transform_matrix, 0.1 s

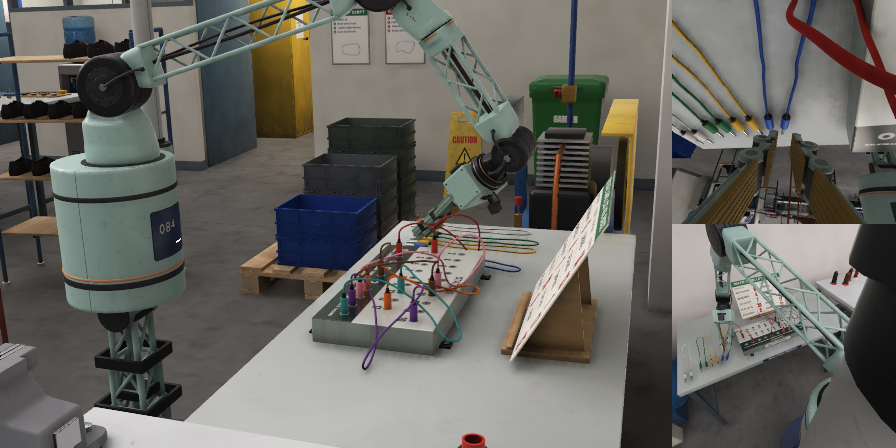R 686 314 68, -69 28 -67, -38 -93 1, 21. Base. Camera 1191 -1620 633, -35 90 -26, 94 35 -4
matrix: 0.622 -0.379 -0.685 0.686 -0.259 -0.926 0.276 0.314 -0.739 0.006 -0.674 0.068; gripper: 0.021
base: 0.000 0.000 0.000

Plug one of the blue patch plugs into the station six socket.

matrix: 0.615 -0.388 -0.687 0.685 -0.261 -0.922 0.287 0.315 -0.744 0.003 -0.668 0.063
